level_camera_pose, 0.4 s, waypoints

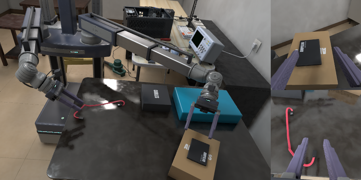R -188 590 619, 78 62 -1, -1 0 -100, 34. L 296 551 481, -36 45 -82, -91 1 41, 80. Camera 674, 6 61 79, 100 -10 0
R453647405578562499499500400034 L574638370464545418409501541080

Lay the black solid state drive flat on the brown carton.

L572633386462538415409500541080
